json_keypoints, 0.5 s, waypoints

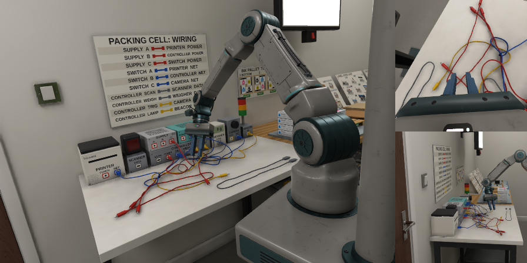R 531 -2 101, -14 44 -88, 95 32 0, 22. Base. Camera -139 569 415, 73 -64 -25, -68 -73 -10
{"arm": {"points": [548.8, -55.0, 206.8, 511.8, -8.5, 100.6, 551.2, 4.7, 100.7]}, "base": [0.0, 0.0, 0.000]}

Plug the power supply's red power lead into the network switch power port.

{"arm": {"points": [516.1, -12.5, 168.8, 457.4, -0.1, 62.8, 479.9, 34.8, 62.6]}}
